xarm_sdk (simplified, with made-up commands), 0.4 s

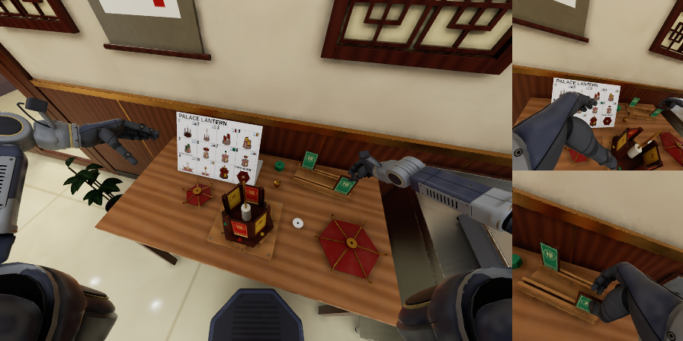R 561 -386 164, 13 28 -95, 91 -42 0, 18, tips 15 31 124, 23 63 125, 7 64 126, -10 40 66, -22 39 59. L 489 323 389, -11 -78 -62, -99 14 0, 96, tips 15 12 123, 21 -106 124, 4 -106 125, -13 -107 122, -28 -104 102. Base. Camera 110 1 741, 64 0 -77, 1 -100 0
right.set_servo_cartesian([561.3, -385.6, 164.3, -180.0, -18.1, 65.1])
right.set_gripper_position(158)
right.move_thumb(14.7, 30.6, 124.0)
right.move_index(23.2, 63.1, 125.2)
right.move_middle(6.8, 63.7, 125.5)
right.move_ring(-9.9, 40.1, 66.0)
right.move_little(-21.7, 39.4, 59.3)
left.set_servo_cartesian([489.5, 322.6, 389.4, -179.9, -51.8, -98.0])
left.set_gripper_position(850)
left.move_thumb(15.0, 12.0, 123.1)
left.move_index(21.1, -105.7, 124.2)
left.move_middle(4.0, -106.2, 125.3)
left.move_ring(-12.5, -106.9, 121.5)
left.move_little(-28.1, -104.4, 102.2)
base.move(0.0, 0.0, 0.0)

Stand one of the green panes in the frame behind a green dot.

right.set_servo_cartesian([561.6, -385.0, 142.5, -179.9, -18.0, 65.3])
right.set_gripper_position(161)
right.move_middle(6.7, 64.0, 125.5)
right.move_ring(-9.9, 40.1, 66.2)
right.move_little(-21.5, 39.4, 59.3)
left.set_servo_cartesian([489.5, 322.4, 389.4, -179.7, -51.8, -98.2])
base.move(-0.1, 0.0, 0.0)
